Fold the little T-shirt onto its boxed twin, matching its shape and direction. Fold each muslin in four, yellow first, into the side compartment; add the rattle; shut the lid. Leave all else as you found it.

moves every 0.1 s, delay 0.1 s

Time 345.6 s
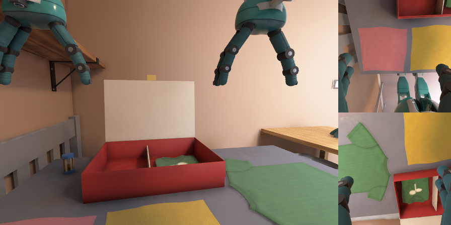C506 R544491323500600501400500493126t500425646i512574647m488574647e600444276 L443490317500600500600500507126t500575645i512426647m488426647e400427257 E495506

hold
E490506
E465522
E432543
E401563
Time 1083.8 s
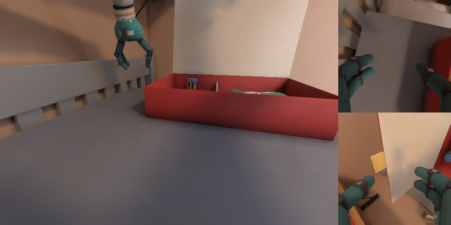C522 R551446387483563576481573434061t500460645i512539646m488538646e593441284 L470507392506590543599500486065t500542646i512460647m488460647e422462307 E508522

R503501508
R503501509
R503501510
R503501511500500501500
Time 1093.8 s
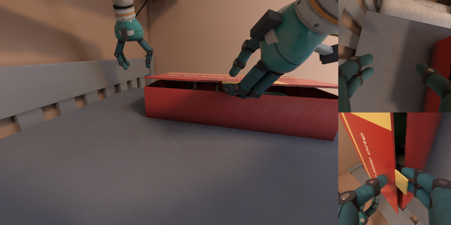C522 R534513325480561577482575436021t500480646i512518647m488519647e619472268 L470508392506590543599500486065t500542646i512460647m488460647e422462307 E508522

R500504500
R500505500
R500505500e498500501
R500504500
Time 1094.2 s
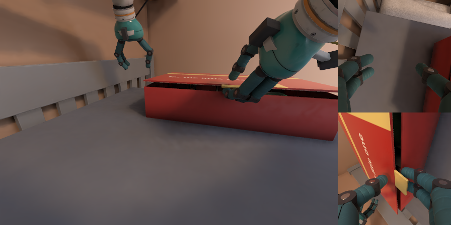C522 R534515325480561577482575436021t500480646i512518647m488518647e619473268 L470508392506590543599500486065t500542646i512460647m488460647e422462307 E508522

R500503500
R500505500
R500505500
R500505500
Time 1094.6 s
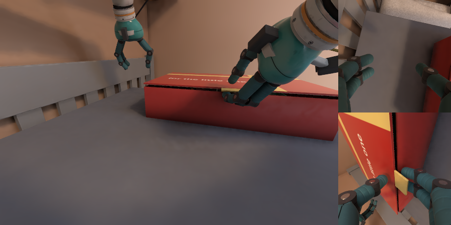C522 R534517325480561577482575436021t500480646i512518647m488519647e619474268 L470508392506590543599500486065t500542646i512460647m488460647e422462307 E508522

R500504500
R500504500
R500504500
R499504500
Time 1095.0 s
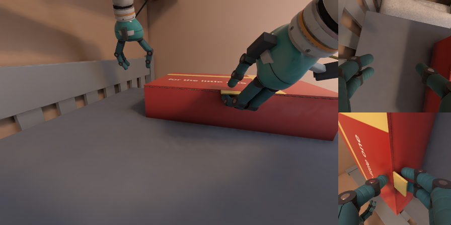C522 R534519326480561577482575436021t500480646i512518647m488518646e619475268 L470508392506590543599500486065t500542646i512460647m488460647e422462307 E508522

R499504500
hold
hold
R500500500
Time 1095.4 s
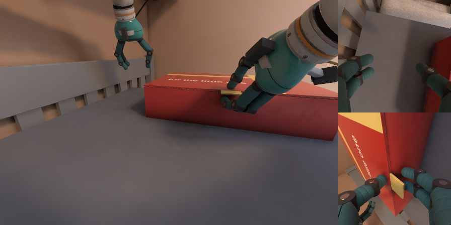C522 R534519328480560577482575437022t500479646i512518647m488518646e619475270 L471507394506590543599500486065t500542646i512460647m488460647e422461310 E508522

Rt500502499
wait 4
R500499498499501500500t500498500i500503500m500503500
R500498496498501500500t500496500i500505500m500505500
R500497495497501501500t500495500i500505500m500506500
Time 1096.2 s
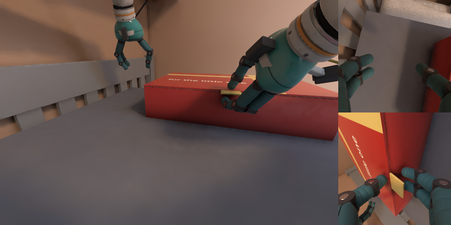C522 R534519324481562576481574435027t500477645i512521647m488521646e618476268 L470508392506590543599500486065t500542646i512460647m488460647e422462307 E508522

R501497495497501501500
R500497495496501500500t500495500i500505500m500505500
R500496496496500500500
R499496496495500501500t500495500i500505500m500505500
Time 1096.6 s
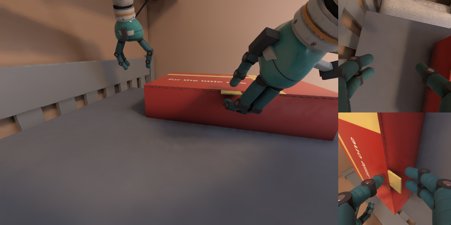C522 R534518322481565573480570432036t500473645i512526647m488526646e618473268 L470508392506590543599500486065t500542646i512460647m488460647e422462307 E508522

R500496496495501501500i500504500
R500496497495501501500t500495500i500505500m500505500
R500496497494501501500
R500495497494501501500t500495500i500505500m500505500
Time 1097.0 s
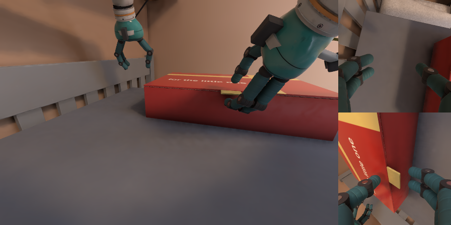C522 R534516321481571568478564427046t500468645i512531647m488531646e618471269 L470508392506590543599500486065t500542646i512460647m488460647e422462307 E508522

R501494497494500501500
R501494498494500500500t500495500i500505500m500505500
R501493499494501500500
R501492499493501501500t500495500i500506500m500506500
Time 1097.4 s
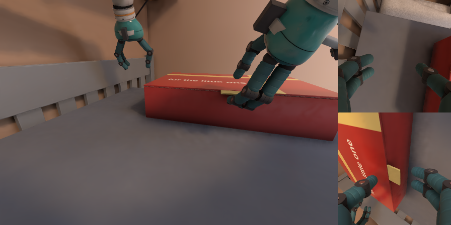C522 R534514320481576562477558422055t500463645i512535647m488535646e618467269 L470508392506590543599500486065t500542646i512460647m488460647e422462307 E508522

R503491499493501500500i500504500m500504500e500486500
R503489499493501500500t500495500i500506500m500506500
R502487499493501500500i500504500m500504500
R502486499494501500500t500494500i500506500m500506500
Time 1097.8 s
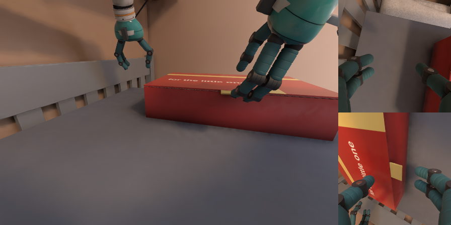C522 R536508321482583553475548416067t500458645i512541647m488541646e618461271 L471507394506590543599500486065t500542646i512460647m488460647e422461310 E508522

R503485499494501500500t500496500i500504500m500504500
R504485499493501500500t500494500i500505500m500505500
R503484499493501500500t500496500
R503486499494500500500t500495500i500505500m500505500
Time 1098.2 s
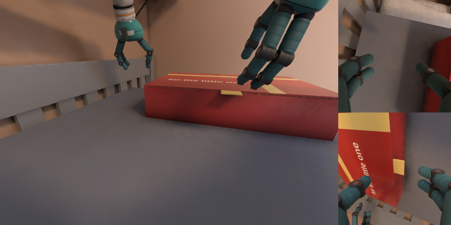C522 R537503318482587546474541412077t500452645i512546647m488546647e618457269 L470508392506590543599500486065t500542646i512460647m488460647e422462307 E508522

R503486499495500500500m500504500
R503485499495501500500t500495500i500506500m500506500
R503485499495501500500t500497500i500503499m500503500
R503485499496500500500t500495500i500506499m500506500
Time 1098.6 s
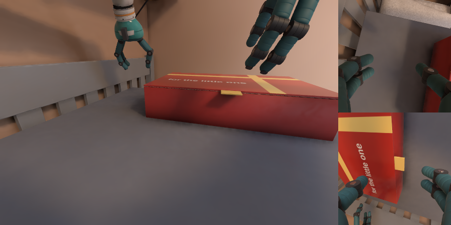C522 R538496318483590539473534410087t500447646i512551647m488551647e617454269 L470508392506590543599500486065t500542646i512460647m488460647e422462307 E508522

R504486499496500500500t500497500i500503500m500503500e499488498
R504486498496500500500t500494500i500506500m500506500e498490499
R503487499496501500500e498492500
R503487499496500500500
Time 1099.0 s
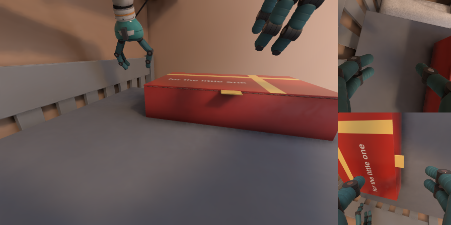C522 R539490317483592534473529408097t500442646i512557647m488557647e617449268 L470507392506590543599500486065t500542646i512460647m488460647e422462307 E508522

R503488499497500500500
R502489499498500500500
R502491499498500499500
R501495499498500500500
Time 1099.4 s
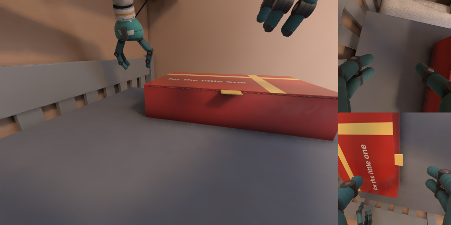C522 R541485317483594530473525407100t500441646i512558647m488558647e616447268 L470507392506590543599500486065t500542646i512460647m488460647e422462307 E508522

hold
hold
hold
hold
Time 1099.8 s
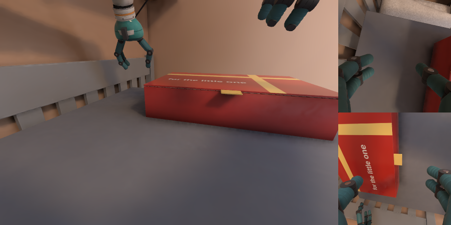C522 R541485317483594529473524407100t500441646i512558647m488558647e616447268 L470507392506590543599500486065t500542646i512460647m488460647e422462307 E508522

hold
hold
hold
hold
